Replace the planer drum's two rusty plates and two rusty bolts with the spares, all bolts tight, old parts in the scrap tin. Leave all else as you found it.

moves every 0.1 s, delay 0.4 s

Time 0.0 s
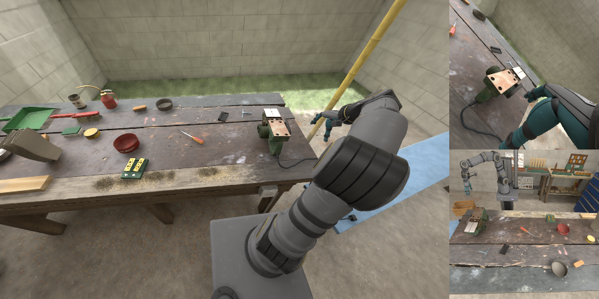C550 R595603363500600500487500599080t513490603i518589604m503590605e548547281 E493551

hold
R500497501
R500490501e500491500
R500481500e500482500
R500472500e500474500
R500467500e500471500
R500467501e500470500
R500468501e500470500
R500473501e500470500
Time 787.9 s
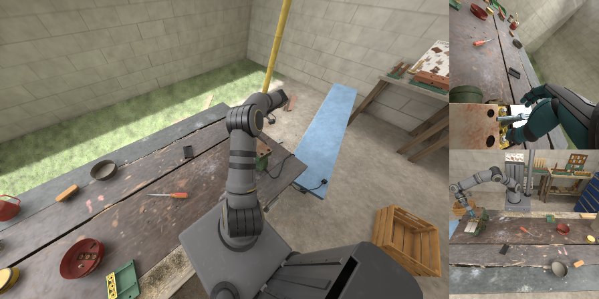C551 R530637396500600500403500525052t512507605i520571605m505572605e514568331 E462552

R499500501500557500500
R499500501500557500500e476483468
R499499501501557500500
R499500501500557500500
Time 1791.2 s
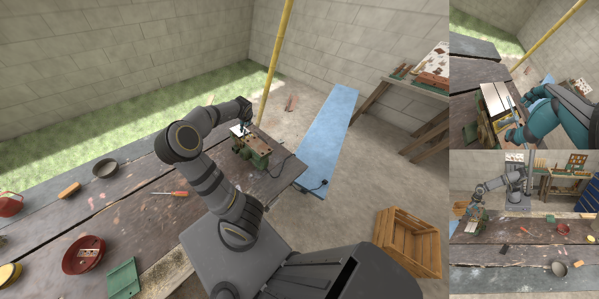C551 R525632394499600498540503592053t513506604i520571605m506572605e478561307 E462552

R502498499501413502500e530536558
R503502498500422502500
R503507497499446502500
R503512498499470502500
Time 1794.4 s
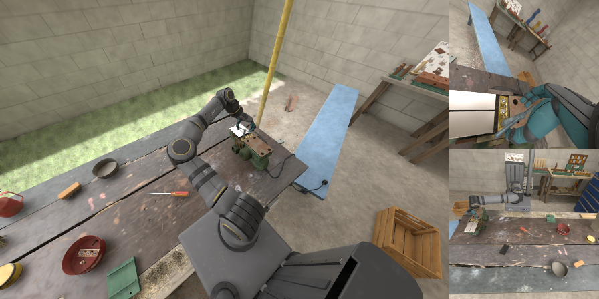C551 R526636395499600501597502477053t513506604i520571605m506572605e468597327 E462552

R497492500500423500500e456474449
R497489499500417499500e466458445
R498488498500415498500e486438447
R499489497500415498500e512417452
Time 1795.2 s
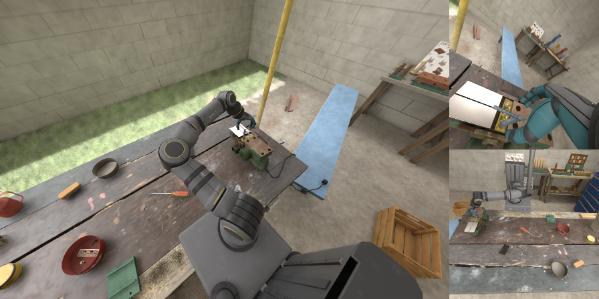C551 R525634395498600500595502533053t513506604i520571605m506572605e462589317 E462552

R499495498502416499500
R499491500504414500500e558496526
R501492500504413501500e539514542
R502495500503413502500e531528554
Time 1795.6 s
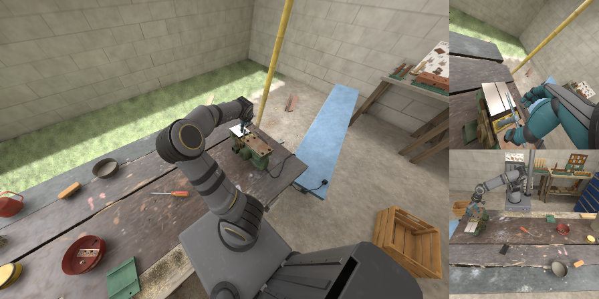C551 R525632394499600498536503593053t513506604i520571605m506572605e480559307 E462552

R503498499501413502500e530538558
R503503498499427503500
R503508497499451502500
R502513498
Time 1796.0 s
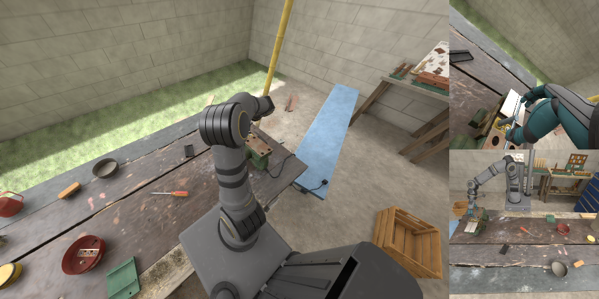C551 R525631393502600498452502588053t513506604i520571605m506572605e501553312 E462552

R500517498499490501500
R499516499499510501500
R499511501500536500500
R498505501500560500500e480471466
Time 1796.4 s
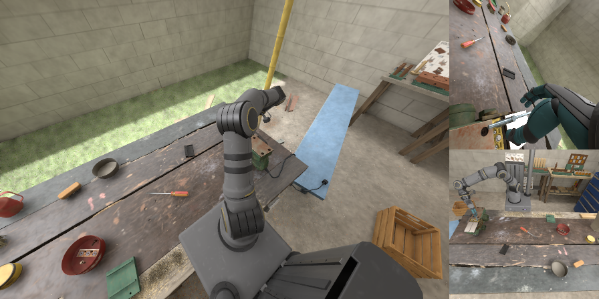C551 R525631393501600501404501527053t513506604i520571605m506572605e509563326 E462552

R498502501500575500500e474465453
R498500501500582501500
R499500501500585501500
R500501500500586500500e460486458
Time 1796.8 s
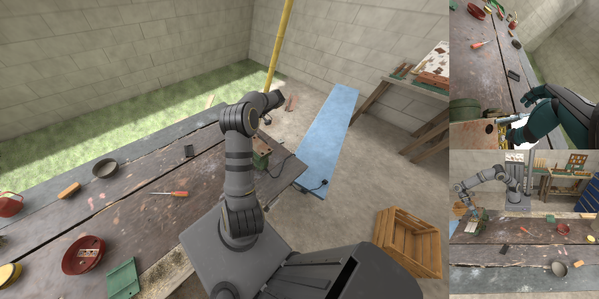C551 R525636393500600500404500529053t513506604i520571605m506572605e509564327 E462552

R500502501500585500500
R500500503502583499500e406541492
R500496505503580498500
R500492506504579497500
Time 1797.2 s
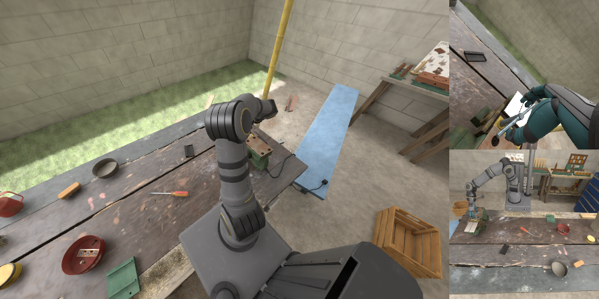C551 R525636394501600499455501589053t513506604i520571605m506572605e501554314 E462552

R499492505503581497500
R500495504502584497500
R501499502500586497500e492582544
R503501500499587497500
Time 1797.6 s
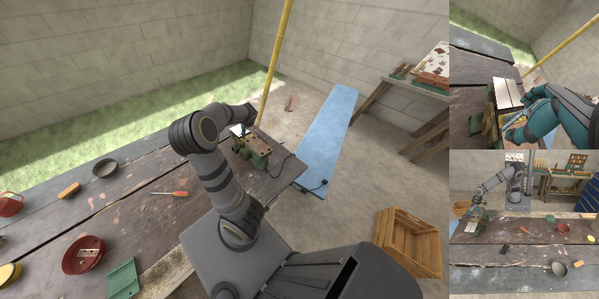C551 R525638393498600496539504592053t513506604i520571605m506572605e479561309 E462552

R504502499499587497500
R504502498498580498500
R503501497498557498500
R502500497498533499500
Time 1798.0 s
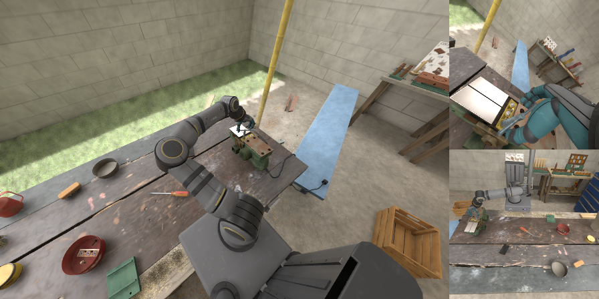C551 R525636395497600500595503532053t513506604i520571605m506572605e462589317 E462552

R501499498
Re506504505
hold
hold
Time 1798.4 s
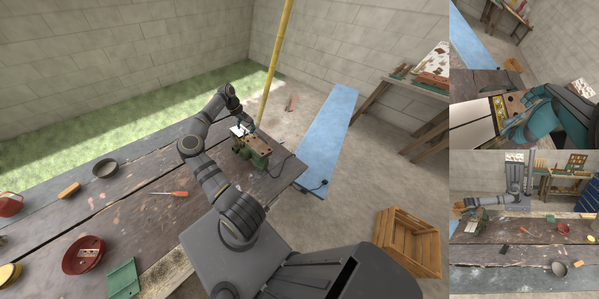C551 R526637395500600501588501452053t513506604i520571605m506572605e474599332 E462552

R500500500500500500500
hold
R500500500500493500500
R499499501500470500500
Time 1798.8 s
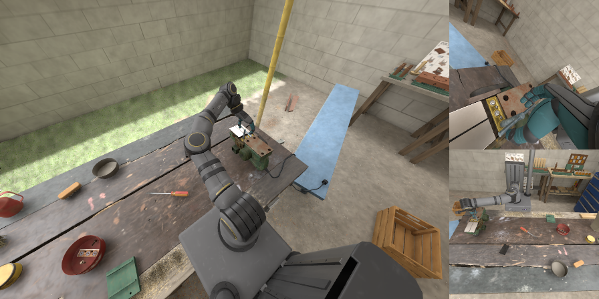C551 R526636395500600500581500441053t513506604i520571605m506572605e477600335 E462552

R498496501500446500500
R497493501500428500500e452481450
R497490499500419499500e459467445
R498489498500415499500e474450445
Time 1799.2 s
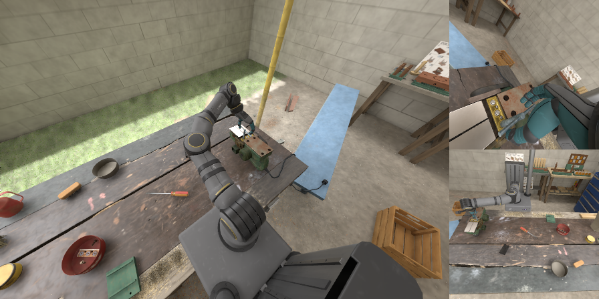C551 R526637395500600500583500444053t513506604i520571605m506572605e476600334 E462552

R498488497501415498500
R499489497501416498500
R500492496501417498500
R501497496501418498500e595402472
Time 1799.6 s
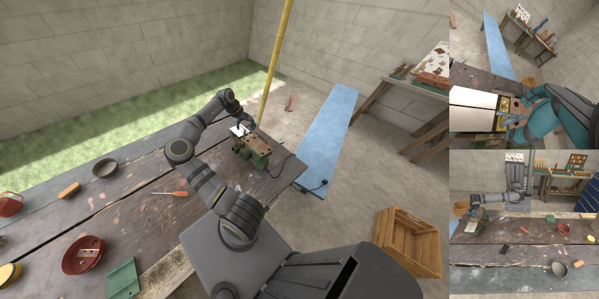C551 R526635395498600500599502511053t513506604i520571605m506572605e465595323 E462552

R501498496501418499500e607424483
R500496498502417499500e595455499
R499493499503416500500e571484517
R500492501504414501500e548506534
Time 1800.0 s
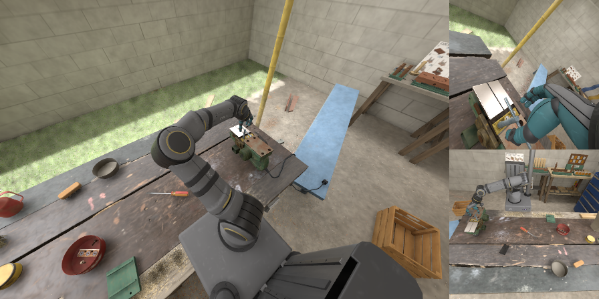C551 R525632395498600499555502584053t513506604i520571605m506572605e469571309 E462552

R501494500503413501500e535522548
R502497499502413502500e531533556
R503500498500417502500
R503505497499438502500
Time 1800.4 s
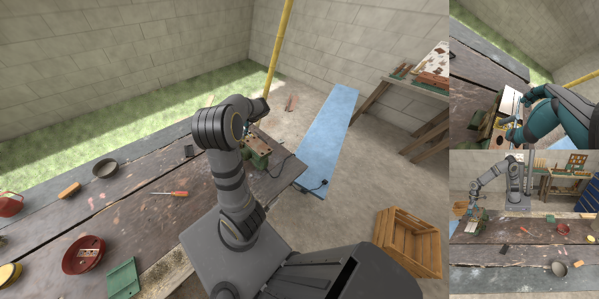C551 R525632393501600497473503596053t513506604i520571605m506572605e497552308 E462552

R503511497
R502515498
R501517499499498501500
R499514500500523501500
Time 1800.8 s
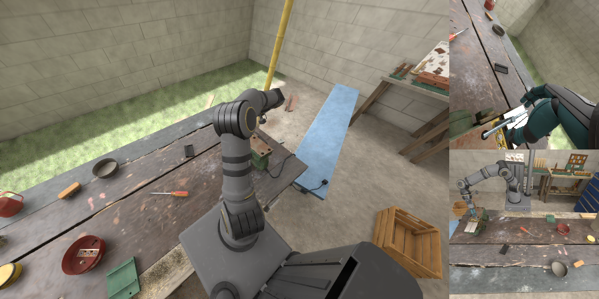C551 R525631394502600501408502540053t513506604i520571605m506572605e506559322 E462552

R498509501500549500500e483477474
R497503501500570500500e475467458
R497500501500580500500
R499500501500584501500
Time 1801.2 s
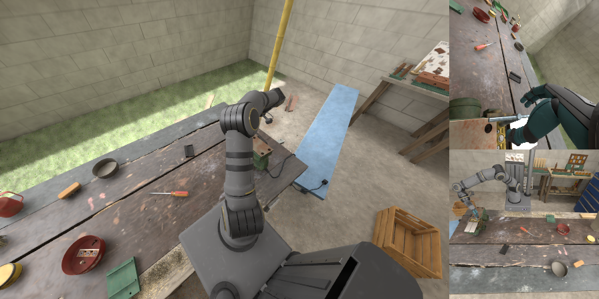C551 R526635393501600500402500521053t513506604i520571605m506572605e510565329 E462552

R500501501500585501500e468479453
R500502501500585500500
R500501502501584500500e420524484
R500498504503582498500
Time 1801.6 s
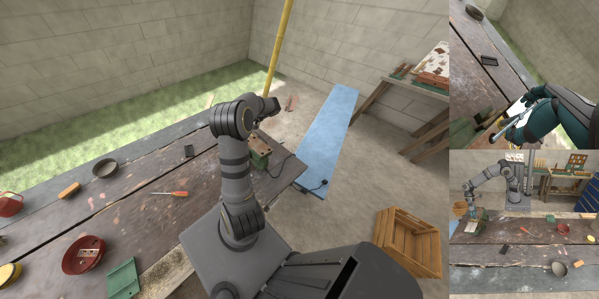C551 R525636394501600500436501577053t513506604i520571605m506572605e504558320 E462552

R500494505504580497500
R499491506504580496500
R500493505502582497500
R501497503501585497500
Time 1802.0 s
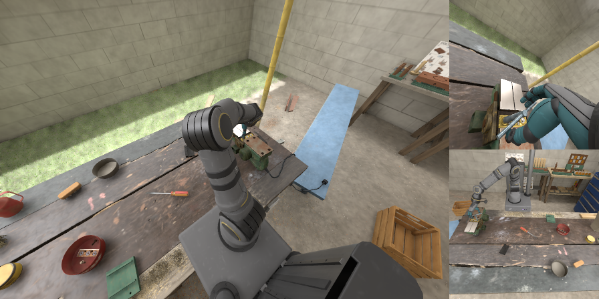C551 R525638393498600496519504598053t513506604i520571605m506572605e491554309 E462552

R502500501500586497500e507571549
R503501499499587497500
R504502498499586498500
R504501497498569498500
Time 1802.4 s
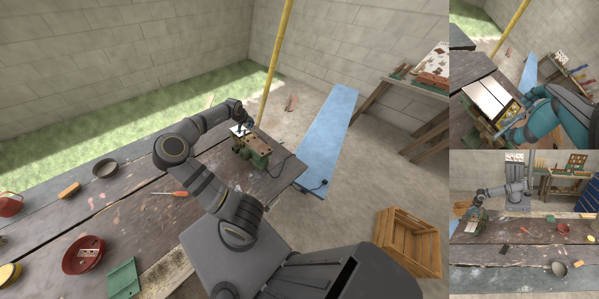C551 R525636395497600500585502552053t513506604i520571605m506572605e464580313 E462552

R503500497498544498500
R501499498499505499500e504504505
R499498500499467500500
R498495501500439501500
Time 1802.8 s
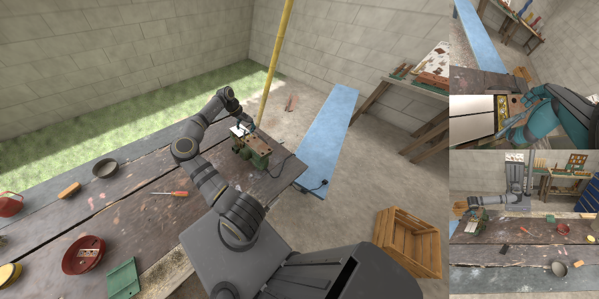C551 R526637395499600501594502466053t513506604i520571605m506572605e468597327 E462552

R497491500500423500500e455475448
R497489499500416499500e466459445
R498488498500414498500
R499489497501415497500
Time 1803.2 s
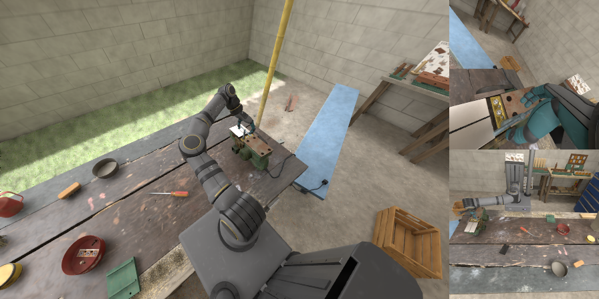C551 R526637395500600500592501460053t513506604i520571605m506572605e473599332 E462552

R500490496501416497500
R501494495501418498500e580397467
R501498496500419499500e604412478
R500498497501418499500e603439491
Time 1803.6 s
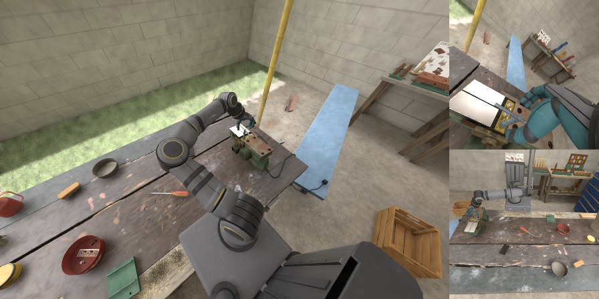C551 R525633395498600500590502543053t513506604i520571605m506572605e462589317 E462552

R500495499502416499500
R500491500504414500500
R501492500504414501500e540514542
R501495500502413502500e531528553
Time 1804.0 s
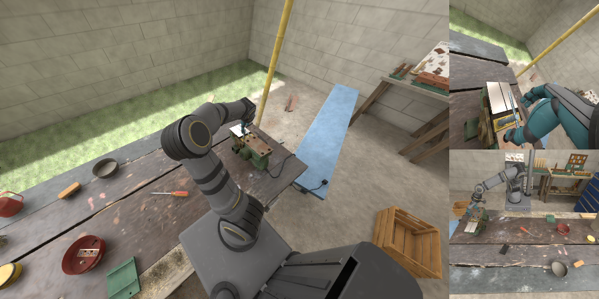C551 R525633394499600497527503596053t513506604i520571605m506572605e480559307 E462552

R502498499501413502500e529539558
R503503498500427503500
R503508497499451503500
R502513497
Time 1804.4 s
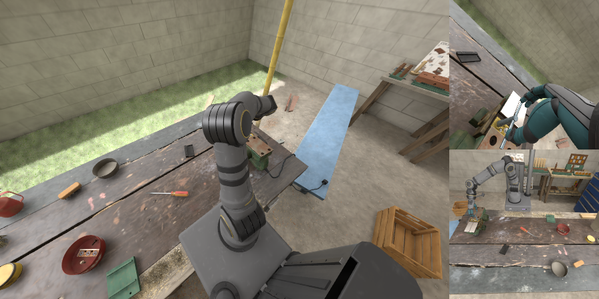C551 R525631394502600499443502582053t513506604i520571605m506572605e501553312 E462552

R501517498
R500516499
hold
hold
